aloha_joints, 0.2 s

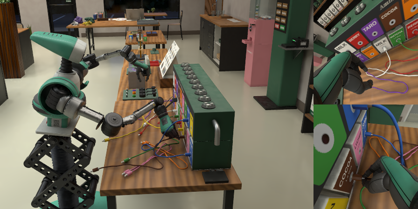R joints 68 13 -63 71 18 -102 152, 654 -112 59, 55 13 -82, -9 -97 -21, 0, tips 12 43 123, 16 58 127, 6 45 63, -10 43 56, -22 41 51. L joints 94 85 -65 123 73 -82 48, 469 332 262, 1 -1 -100, -98 -17 -1, 13, tips 15 -27 124, 15 -67 125, 7 -43 74, -10 -41 66, -21 -39 60. Torso joints 227. Base. Camera 478 -1736 875, 3 93 -36, 100 -4 -2
[1.643, 1.481, -1.140, 2.153, 1.283, -1.428, 0.839, 0.14, 0.015, -0.027, 0.124, 0.015, -0.067, 0.125, 0.007, -0.043, 0.074, -0.010, -0.041, 0.066, -0.021, -0.039, 0.060, 1.194, 0.230, -1.102, 1.239, 0.306, -1.774, 2.648, 0.00, 0.012, 0.043, 0.123, 0.016, 0.058, 0.127, 0.006, 0.045, 0.063, -0.010, 0.043, 0.056, -0.022, 0.041, 0.051, 0.227, 0.000, 0.000, 0.000]

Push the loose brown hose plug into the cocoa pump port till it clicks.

[1.640, 1.473, -1.143, 2.142, 1.279, -1.426, 0.836, 0.14, 0.015, -0.026, 0.124, 0.015, -0.067, 0.125, 0.007, -0.043, 0.074, -0.010, -0.041, 0.066, -0.021, -0.039, 0.060, 1.221, 0.184, -1.102, 1.153, 0.301, -1.738, 2.628, 0.00, 0.018, 0.064, 0.114, 0.022, 0.028, 0.113, 0.006, 0.045, 0.063, -0.010, 0.043, 0.056, -0.021, 0.041, 0.051, 0.227, -0.001, 0.000, -0.001]
